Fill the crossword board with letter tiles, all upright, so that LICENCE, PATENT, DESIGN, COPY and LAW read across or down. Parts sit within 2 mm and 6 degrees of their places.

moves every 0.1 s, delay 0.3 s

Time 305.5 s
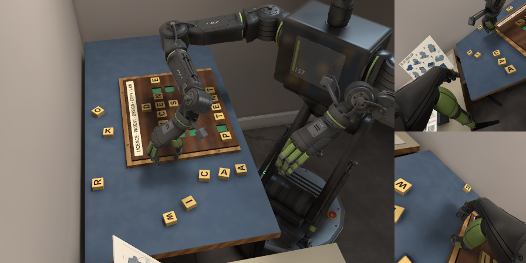C545 R477738451500600502404500472043t515518624i524576625m506576625r490541566l479539559e482680535 L568700422500600500595500532096t515512623i521394624m504394625r487393622l472396602e661666399

R507507441499497501500
R506509451499497501500
R503507470
R500504487
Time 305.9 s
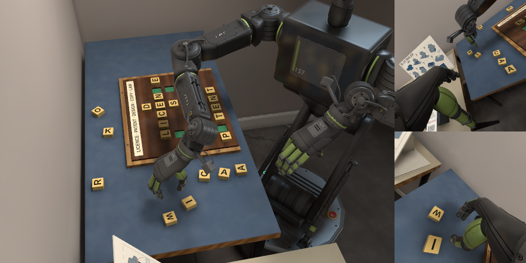C545 R481740421500600502405501468043t515518624i524576625m506576625r490541566l479539559e492680508 L568700421500600500595500532096t515512623i521394624m504394625r487393622l472396602e661666399

R498502497
hold
hold
R500499502
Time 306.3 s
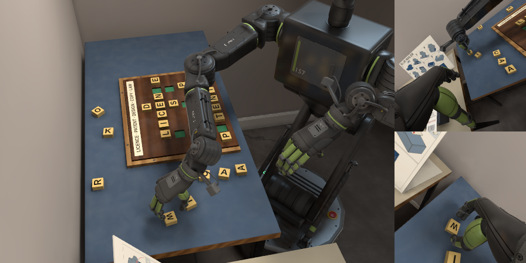C545 R483743409500600501406500466043t515518624i524576625m506576625r490541566l479539559e503683495 L568700421500600500595500532096t515512623i521394624m504394625r487393622l472396602e661666399

hold
R499500502
R497504502
R495508503
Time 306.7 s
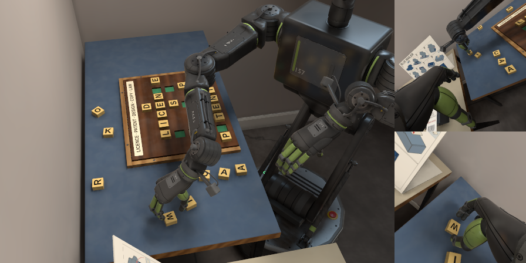C545 R482743409499600501406500466043t515518624i524576625m506576625r490541566l479539559e503683495 L568700421500600500595500532096t515512623i521394624m504394625r487393622l472396602e661666399

R496512502
R497513502t500505500i500494500m500494500
R499511501t500501500i500499500m500499500
R500507501t501507499i500497499m500497499r500500499l500500499
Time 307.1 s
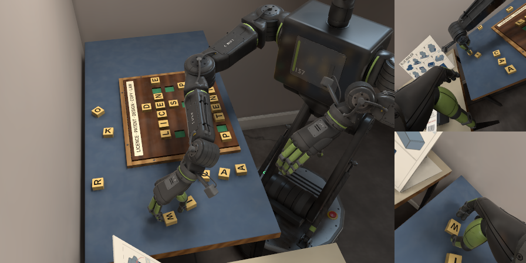C545 R481746410499600501406500466043t515518624i524576625m506576625r490541566l479539559e503685495 L568700421500600500595500532096t515512623i521394624m504394625r487393622l472396602e661666399

R500503501t500504500i500495500m500495500r500499500l500499500
R499501502i500496500m500495500
Rt500497501i500497501m500499501r500500501l500500501
R500500502t500505499i499500500m500499499r500501500
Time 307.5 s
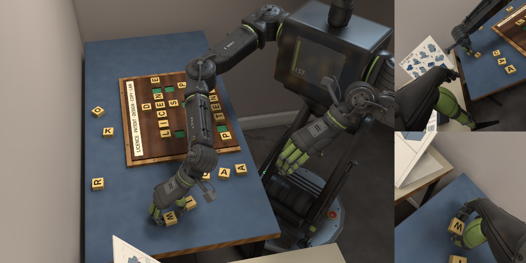C545 R481750410499600501406500466033t515524624i524571625m506571625r490540565l479539559e504688495 L568700421500600500595500532096t515512623i521394624m504394625r487393622l472396602e661666399

Rt501512497i499497499m500496498r500500497l501501498
Rt502518495i499495498m500493497r500500497
Rt501515497i500494499r500500497l501500497
Rt501515497i500492499m500492498r500500497l500500498
Rl500500498
